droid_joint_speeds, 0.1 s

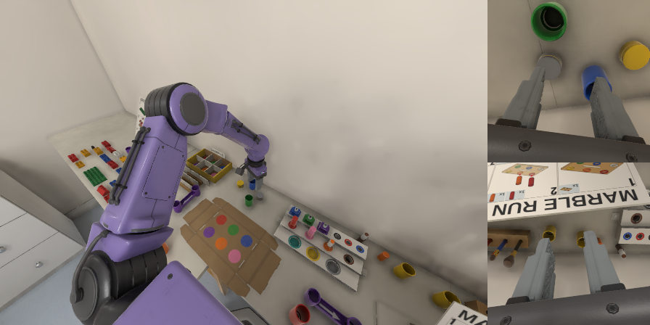R joints 170 -19 -29 112 48 -83 -22, 417 -339 319, 0 1 -100, -18 98 1, 33. L joints 134 16 7 91 -9 -52 1, 547 287 94, 0 -1 -100, 38 92 -1, 49. Torso joints 713. Base. Head 35 42. Camera 119 48 656, 61 43 -67, 57 -82 0

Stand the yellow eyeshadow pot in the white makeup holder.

[0.00, 0.00, 0.00, 0.00, 0.00, 0.00, 0.00, 0.65, -0.22, 0.32, -0.02, -0.43, -0.09, -0.22, -0.51, 0.48, 0.001, 0.000, 0.000, 0.00, 0.00, 0.00]
